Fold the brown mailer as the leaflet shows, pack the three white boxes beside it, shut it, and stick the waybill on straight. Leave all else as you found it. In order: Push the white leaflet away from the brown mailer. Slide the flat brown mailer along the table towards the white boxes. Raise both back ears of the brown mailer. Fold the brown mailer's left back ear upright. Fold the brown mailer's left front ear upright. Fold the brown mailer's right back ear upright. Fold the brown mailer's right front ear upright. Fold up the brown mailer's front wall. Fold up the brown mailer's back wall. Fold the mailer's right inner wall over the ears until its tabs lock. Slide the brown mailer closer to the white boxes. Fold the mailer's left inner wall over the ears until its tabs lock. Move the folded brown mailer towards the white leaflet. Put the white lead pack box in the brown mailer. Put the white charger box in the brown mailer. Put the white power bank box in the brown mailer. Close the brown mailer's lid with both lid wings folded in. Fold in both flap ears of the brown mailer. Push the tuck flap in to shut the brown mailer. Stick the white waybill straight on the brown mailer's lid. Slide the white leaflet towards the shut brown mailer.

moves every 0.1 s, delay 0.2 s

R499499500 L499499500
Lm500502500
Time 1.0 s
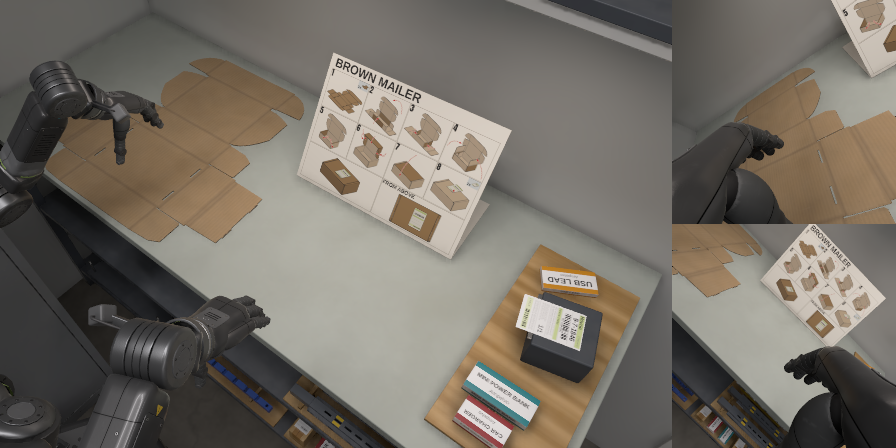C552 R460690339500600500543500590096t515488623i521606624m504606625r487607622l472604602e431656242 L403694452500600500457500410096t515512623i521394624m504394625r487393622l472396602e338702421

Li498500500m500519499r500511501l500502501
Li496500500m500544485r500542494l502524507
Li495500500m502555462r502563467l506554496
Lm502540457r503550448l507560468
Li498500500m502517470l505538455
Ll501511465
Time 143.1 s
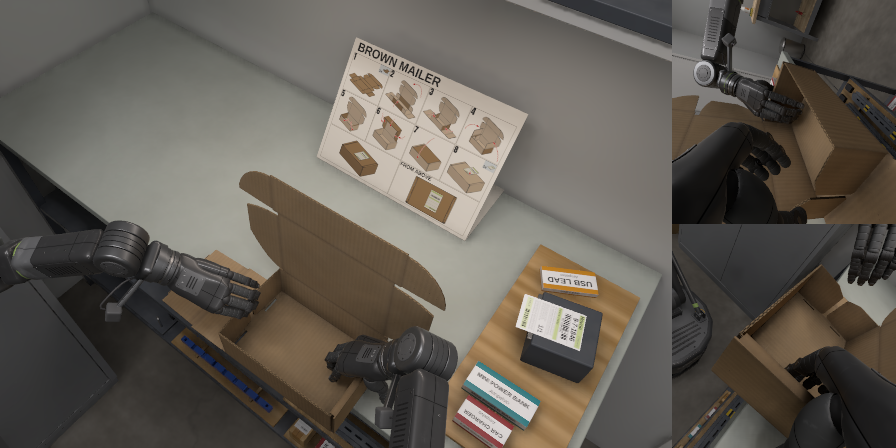C552 R513737342506600498412506546086t515497624i521597627m504599626r488598622l473594607e516686260 L455716374541584535421514559044t515483624i521424625m504424625r487424622l472422609e345702381

R497501502 L468497502473498501500
R497501501 L469497502474498502500
R498501501i500501499 L474497502478499502500
L480497501483500501500
L488498500490500500500
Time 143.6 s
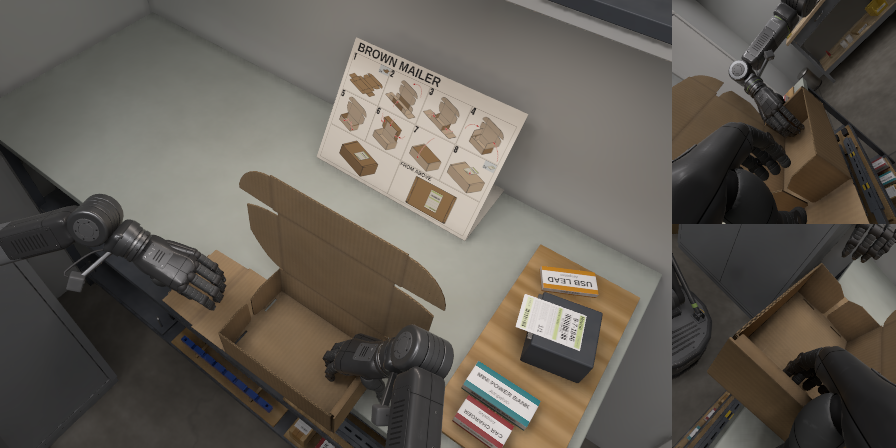C552 R512738343506600498412506546084t515497624i521596626m504597626r487597622l473594607e515687261 L441716374539592500419534548044t515483624i521424625m504424625r487424622l472421609e329698379

hold
hold
hold
hold
R499499499
R498498498 L500500499
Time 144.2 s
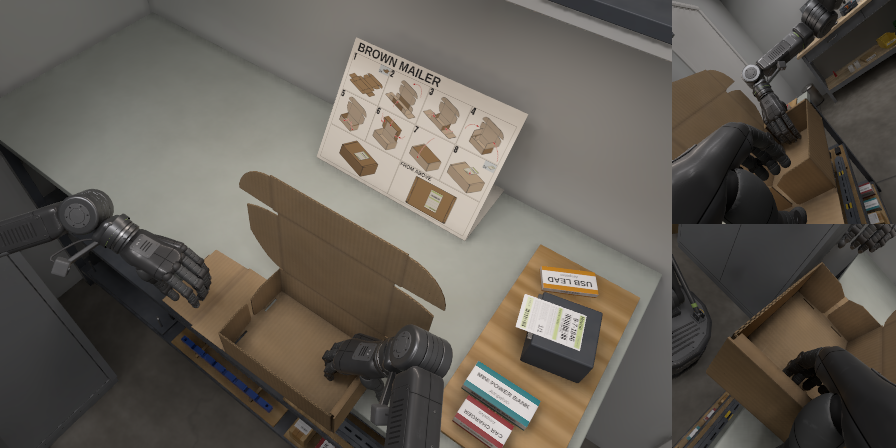C552 R512739343506600498412506546085t515497624i521596625m504597626r487597622l473594607e515687261 L435715374539591482419542540044t515483624i521424625m504424625r487424622l472421609e324698377

R498497497 L500500498
hold
R499498498
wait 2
R498500499 L487511496502499494500
R497501499 L474525492503499488500
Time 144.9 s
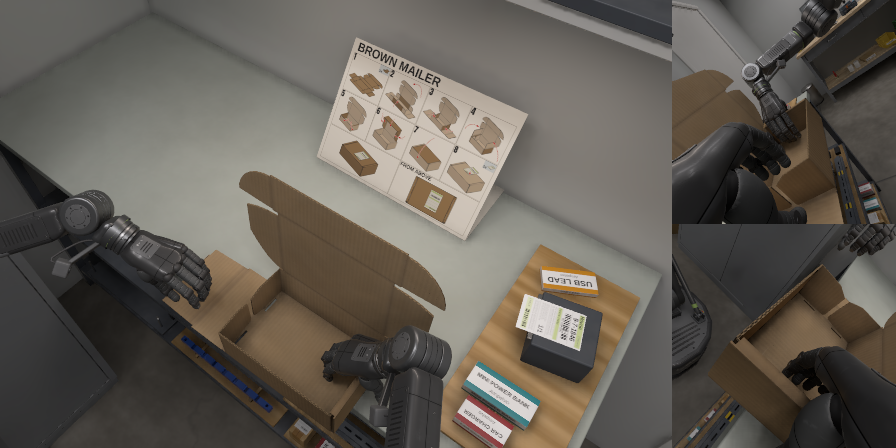C552 R511738343506600498412506546085t515497624i521596625m504597626r487597622l473594607e515687261 L435715373538591482419542540044t515483624i521424625m504424625r487424622l472421609e325698377

R495502499 L464536489504499483500
R495502499 L462539489504500480500e455511455
R496503499 L463545490503499480500e466522446
R497505499 L466557493497499480500e485539438
R498507499500501500500 L471567495490499480500e507549439
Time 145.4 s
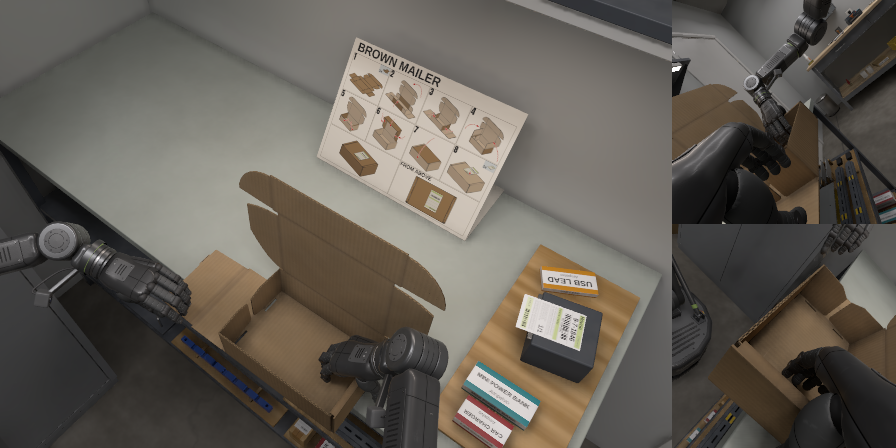C552 R510739343506600498412506546085t515497624i521596625m504597626r487597622l473594607e515688260 L424726370556582486428556541044t515483624i521424625m504424625r487424622l472421609e308701364

R499509499 L482571500483501483500e529549458
R500511500m500499500 L493567504480502486500e546542481
R500513500 L506551513482503491500
R501513499 L515534520488502494500
R501513499 L521515526494501498500
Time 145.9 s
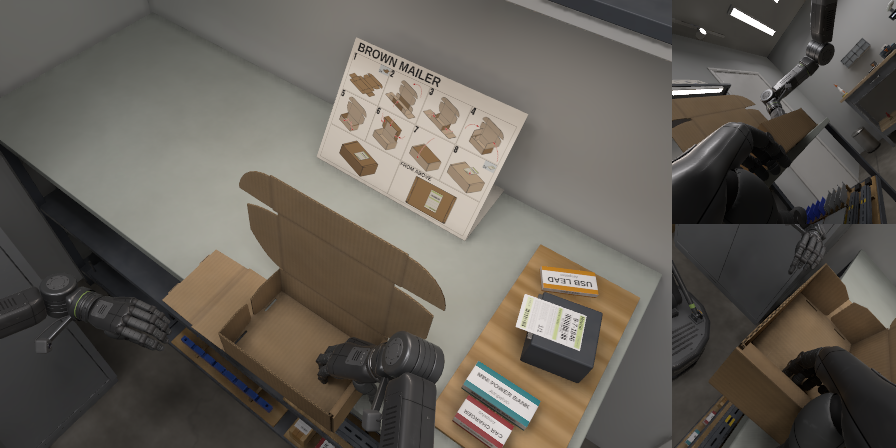C552 R509741343506600499412505547084t515497624i521596625m504596625r487597622l473595607e515689260 L413756369578558475449581528044t515483624i521424625m504424625r487424622l472421609e313720342

Rm499501501 L522503527498501501500
R500512499497500498500 L517489521501501503500
R500512499 L510478513502500505500
Rm499501502 L505469504502500507500e477487507
Ri499499501 L504462500503500508500e471483509
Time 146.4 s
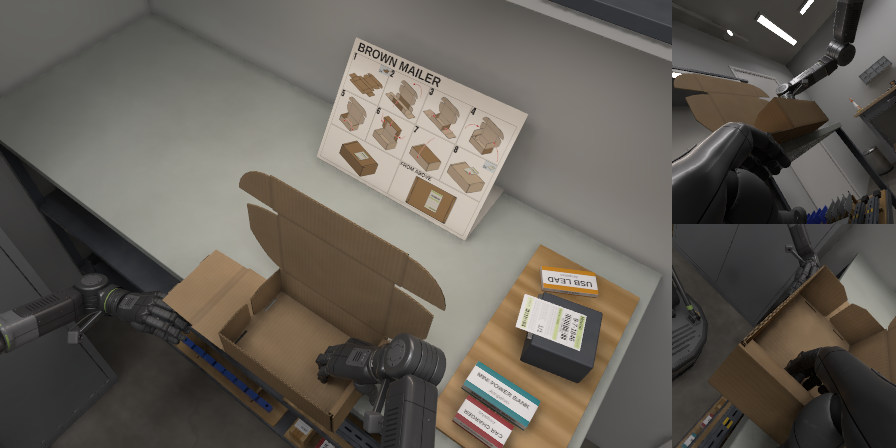C552 R509741343504600500412504547084t515497624i521597625m505596624r487597622l473595607e515689260 L420763379580551468453586520044t515483624i521424625m504424625r487424622l472421609e331725349

Rt499501500m499502502 L508460499504501510500
L514459501506503512500m500499500
L522460506507507513500
Rm499503502 L529462512507511514500
L534465515508512515500
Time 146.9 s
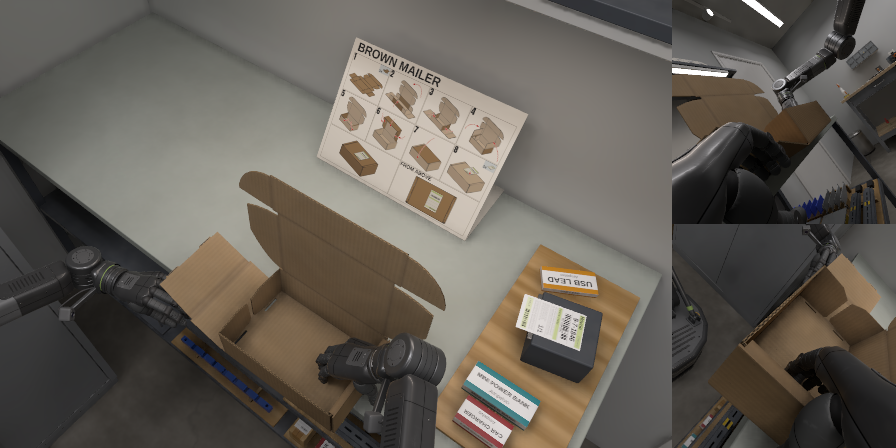C552 R508741343504600500412503547083t515497624i521596626m504595625r487597622l473595607e515689260 L423746380571564470441577526044t515483624i521424625m504425625r487424622l472421609e321718355

Ri500501499 L535466515509512516500m500498500
Rm499504502 L534465513510512516500
L533463511510511515500
L533463505509509512500e542472529
Rm498505502 L532465498507506509500
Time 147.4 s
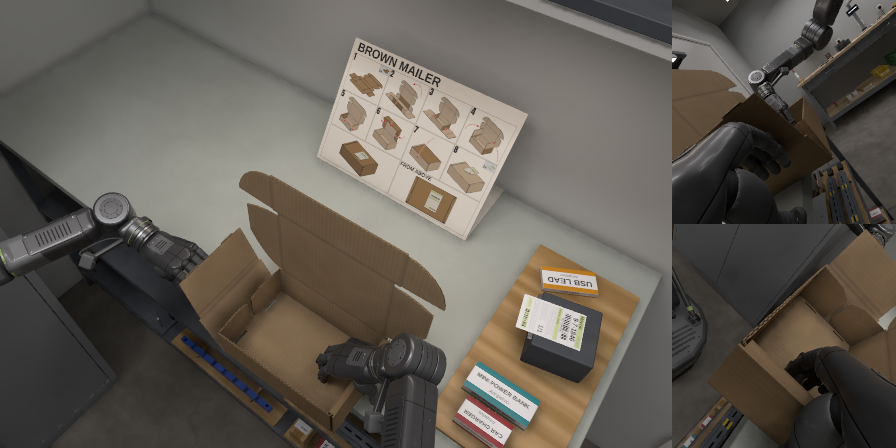C552 R508741343504600501412503547083t515497624i521596625m504595625r487597622l473595607e515689260 L437730385546583469432556547044t515483624i521424625m504424625r487424622l472421609e335706375

L528472492504504505500
L522481489
Rm498505502 L514491491500500501500
hold
Rm498506502 L502500500500500500500m500499501
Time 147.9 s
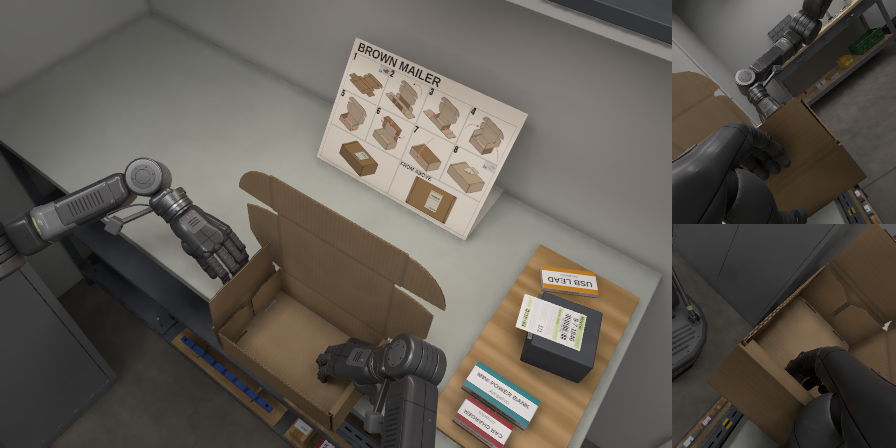C552 R509741343504600501412503547084t515497624i521597625m505595625r487597622l473595607e515689260 L450716385531591474430541559044t515483624i521424625m504423625r487424622l472421609e352697385

L500500501
Rt501500500
hold
Rm497507502
L501501503
hold
Rt499500500l500502499 Lm500500499
Rm497507502
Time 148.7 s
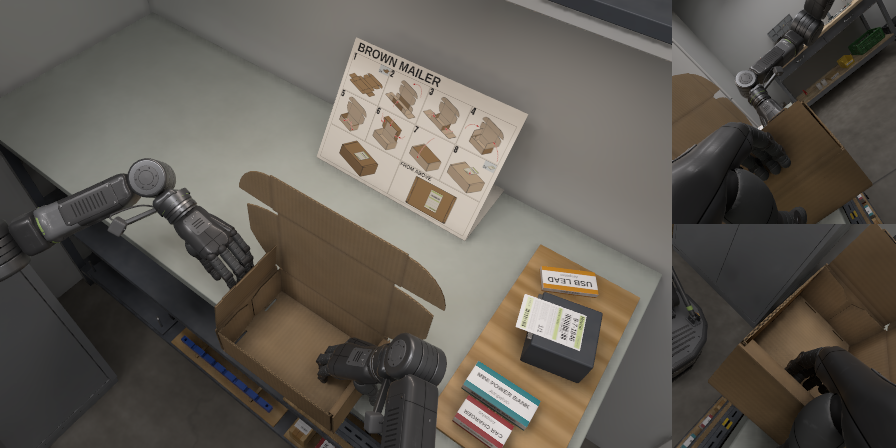C552 R509741343504600501412503547084t516497624i521597625m504596625r487597622l472595607e515689260 L452715384531591474430540559044t515483624i521424625m504423626r487424622l472421609e353697385

hold
L501500501
Rm497508502 L503500500
L507500496
L512502493
L514504491501500501500m499499501
Rm497509501 L515506491
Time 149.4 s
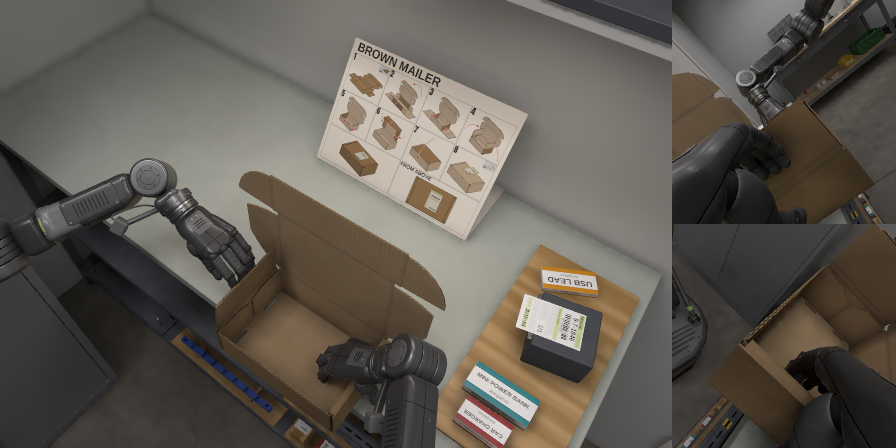C552 R509741343504600501412503547084t515497624i521597625m504595625r487597622l473595607e515689260 L453715383531591474430540559044t515483624i521424625m504424625r487424622l472421609e354697385

R500513499 L513509491502500502500
Rt500501500 L512513492502500503500
L512517493503500504500
Rm497509501 L511521493504500506500
Rt500500501 L511523494506501508500i501499500m500498500
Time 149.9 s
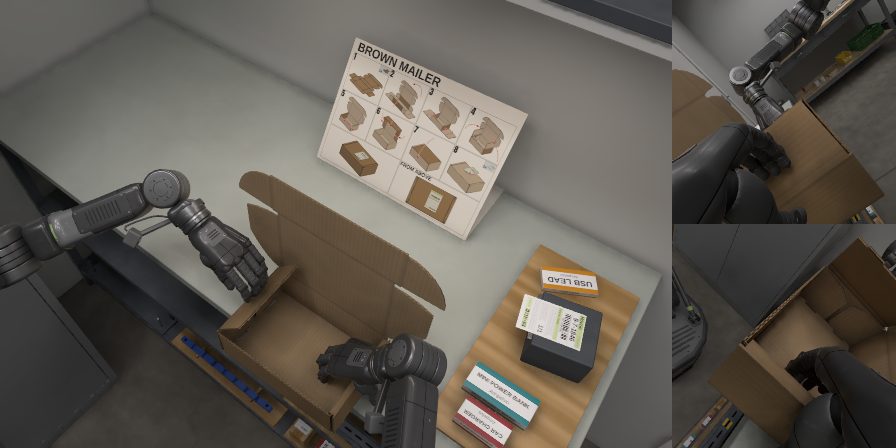C552 R509741343504600501412503547084t515497624i521597625m504596625r487597622l473595607e515689260 L459718379529593476430538560043t515483624i520424625m503425625r487424622l472421609e359698384

Rm497509501 L510523495508503510500m500497501
L509524496510503511500
Rt500501500 L507521498510503511500
Ri500497501m499503501r500497500l499500500 L503515500507502508500i500501500
Rt500504501i500495501m500499501r500493500l500497501 Lm501501500
